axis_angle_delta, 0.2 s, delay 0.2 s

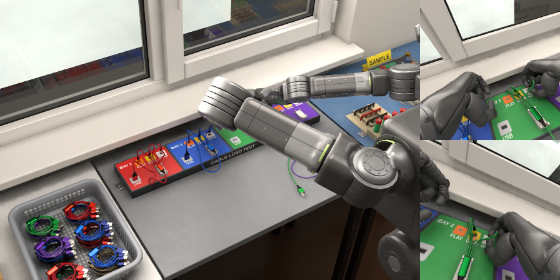R 650 50 35, 14 27 -95, 99 -10 11, 0, tips 17 38 107, 19 54 109, 7 45 63, -10 43 56, -22 42 51. L 640 171 80, 13 -43 -89, -99 2 -16, 6, tips 17 -32 107, 18 -62 108, 6 -44 74, -10 -40 66, -22 -39 60. Base. Camera -456 890 1160, 64 -39 -67, -52 -86 0

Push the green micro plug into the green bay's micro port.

right position: -0.2 -0.1 -0.8; rotation: -0.79 0.61 0.01 1.1; thumb: 0.5 2.8 -2.3; index: 0.7 -2.6 -2.3; middle: 0.0 0.0 0.0; ring: 0.0 0.0 0.0; little: 0.0 0.0 0.0
left position: 0.1 0.0 0.0; gripper: 0.6; thumb: 0.0 0.0 0.0; index: 0.0 -0.1 0.0; middle: -0.1 0.0 0.0; ring: 0.0 0.0 -0.1; little: 0.0 0.0 0.0
base: 0.0 0.0 0.0
